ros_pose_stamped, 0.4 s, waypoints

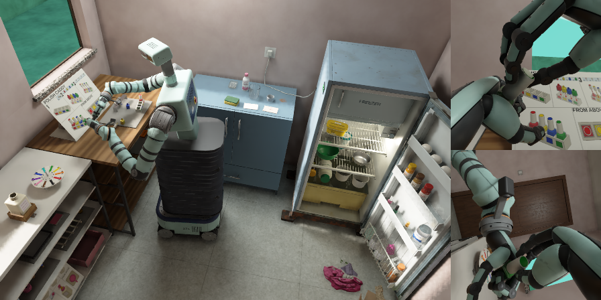R 504 48 985, 49 54 -68, -20 84 51, 11, tips 6 28 103, 22 52 104, 5 52 105. L 545 27 933, 39 -81 -45, -85 -13 -51, 3, tips 12 -14 104, 17 -30 60, 5 -29 58. Base. Camera -283 1532 2125, 2 -74 -67, -100 -6 3
right_pose: {position: {x: 0.5039, y: 0.0483, z: 0.9855}, orientation: {x: -0.025, y: 0.917, z: 0.286, w: 0.276}}
right_gripper: {position: 0.0113}
right_thumb: {thumb_x: 0.0061, thumb_y: 0.0282, thumb_z: 0.1032}
right_index: {index_x: 0.0217, index_y: 0.0519, index_z: 0.1044}
right_middle: {middle_x: 0.0051, middle_y: 0.0523, middle_z: 0.1045}
left_pose: {position: {x: 0.5446, y: 0.0274, z: 0.9327}, orientation: {x: 0.553, y: -0.646, z: 0.509, w: 0.136}}
left_gripper: {position: 0.0027}
left_thumb: {thumb_x: 0.0124, thumb_y: -0.0143, thumb_z: 0.1042}
left_index: {index_x: 0.0170, index_y: -0.0302, index_z: 0.0597}
left_middle: {middle_x: 0.0053, middle_y: -0.0291, middle_z: 0.0582}
base: {forward: 0.0000, left: 0.0000, turn_left: 0.000}

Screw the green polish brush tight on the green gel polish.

right_pose: {position: {x: 0.5028, y: 0.0497, z: 0.9847}, orientation: {x: 0.092, y: 0.919, z: 0.318, w: 0.214}}
right_gripper: {position: 0.0339}
right_thumb: {thumb_x: 0.0115, thumb_y: 0.0161, thumb_z: 0.1037}
right_index: {index_x: 0.0204, index_y: 0.0625, index_z: 0.1050}
right_middle: {middle_x: 0.0058, middle_y: 0.0617, middle_z: 0.1054}
left_pose: {position: {x: 0.5448, y: 0.0275, z: 0.9327}, orientation: {x: 0.553, y: -0.646, z: 0.508, w: 0.136}}
left_gripper: {position: 0.0040}
left_thumb: {thumb_x: 0.0125, thumb_y: -0.0152, thumb_z: 0.1045}
left_index: {index_x: 0.0170, index_y: -0.0309, index_z: 0.0582}
left_middle: {middle_x: 0.0054, middle_y: -0.0316, middle_z: 0.0545}
